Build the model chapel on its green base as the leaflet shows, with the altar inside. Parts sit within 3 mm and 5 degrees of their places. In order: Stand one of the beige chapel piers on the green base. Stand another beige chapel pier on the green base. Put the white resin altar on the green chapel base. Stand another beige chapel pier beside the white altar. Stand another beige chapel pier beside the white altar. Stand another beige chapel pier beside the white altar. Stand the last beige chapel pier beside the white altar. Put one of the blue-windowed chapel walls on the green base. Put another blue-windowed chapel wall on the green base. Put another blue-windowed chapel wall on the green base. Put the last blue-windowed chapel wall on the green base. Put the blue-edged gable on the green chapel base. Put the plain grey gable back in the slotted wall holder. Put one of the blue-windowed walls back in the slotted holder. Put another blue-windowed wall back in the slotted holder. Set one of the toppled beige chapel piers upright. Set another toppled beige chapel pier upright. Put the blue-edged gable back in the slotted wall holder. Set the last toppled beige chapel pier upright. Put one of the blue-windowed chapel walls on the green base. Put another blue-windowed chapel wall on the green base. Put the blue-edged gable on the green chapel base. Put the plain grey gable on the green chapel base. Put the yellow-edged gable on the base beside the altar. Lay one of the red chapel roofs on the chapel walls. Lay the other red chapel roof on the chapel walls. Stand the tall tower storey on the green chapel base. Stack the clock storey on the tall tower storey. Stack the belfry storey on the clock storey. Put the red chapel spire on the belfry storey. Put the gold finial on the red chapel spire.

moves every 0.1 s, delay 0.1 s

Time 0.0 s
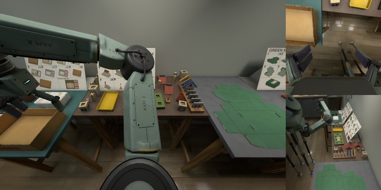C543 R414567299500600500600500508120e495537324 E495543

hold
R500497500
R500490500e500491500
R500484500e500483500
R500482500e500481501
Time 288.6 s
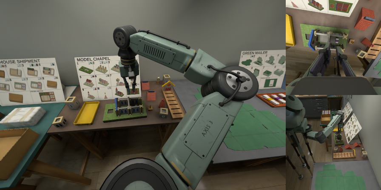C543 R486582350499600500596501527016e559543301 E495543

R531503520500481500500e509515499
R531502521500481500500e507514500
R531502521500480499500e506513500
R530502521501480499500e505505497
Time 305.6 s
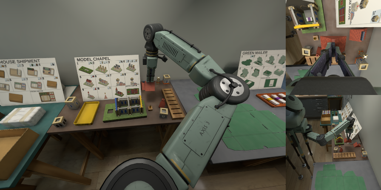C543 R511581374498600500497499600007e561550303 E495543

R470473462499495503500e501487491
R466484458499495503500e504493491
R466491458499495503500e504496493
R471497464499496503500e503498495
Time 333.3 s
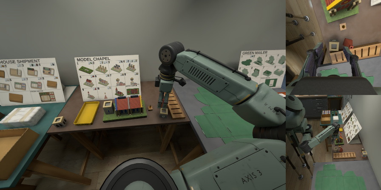C543 R528594336500600500516500599060e581553268 E495543

R510526499
R502517500
R500511500
R500507500
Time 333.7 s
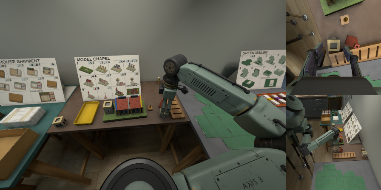C543 R532604336500600500517500599060e584560264 E495543

R500504500
R500503500
R500502500
hold
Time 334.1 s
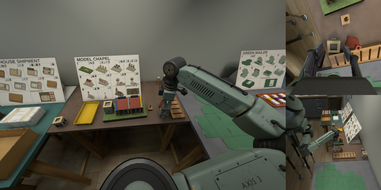C543 R532606336500600500517500599060e585561264 E495543

hold
R501504500
R501509501
R501515501
R501519500e502507498
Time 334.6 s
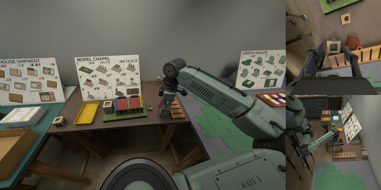C543 R532608336500600500517500599060e585562264 E495543

R500518500
R500514500
R500508500
R500504500
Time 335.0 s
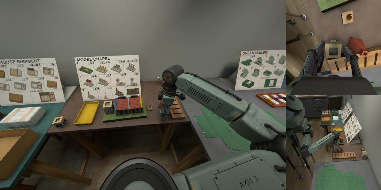C543 R532615336500600500517500599060e586565264 E495543

hold
hold
R500500500500501500460
R500500500500501500460
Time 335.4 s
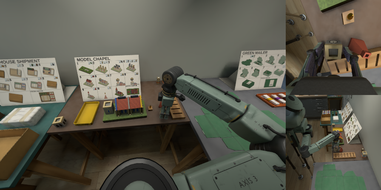C543 R532616336500600500517500599060e586566264 E495543

R500501500500500500460
R500501500500499500460
R500500500500500500460
R500500500500500500490
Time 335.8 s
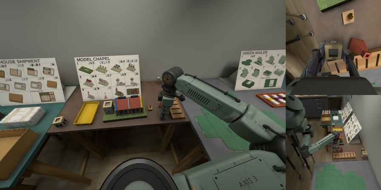C543 R532616336500600500517500598043e586566264 E495543

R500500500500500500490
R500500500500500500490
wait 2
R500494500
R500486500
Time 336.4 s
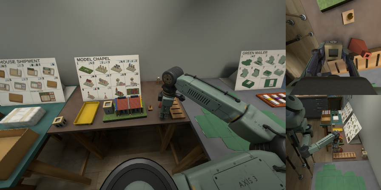C543 R532616336500600500518500598043e586566264 E495543

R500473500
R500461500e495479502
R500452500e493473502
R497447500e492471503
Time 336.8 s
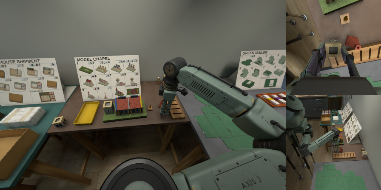C543 R532603336500600500518500598044e585561264 E495543

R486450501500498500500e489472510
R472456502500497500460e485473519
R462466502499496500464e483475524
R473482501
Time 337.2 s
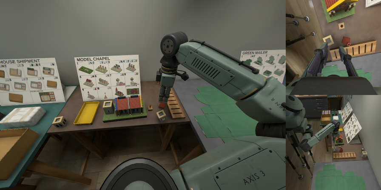C543 R525583337500600501515499599032e580549268 E495543

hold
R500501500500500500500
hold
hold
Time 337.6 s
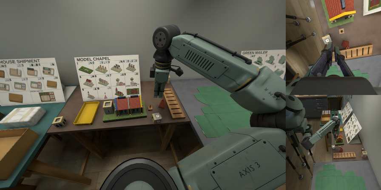C543 R520580337500600500513500599005e577545272 E495543

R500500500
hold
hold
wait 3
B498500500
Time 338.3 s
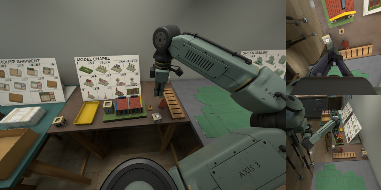C543 R520580337500600500513500599000e577545272 E495543

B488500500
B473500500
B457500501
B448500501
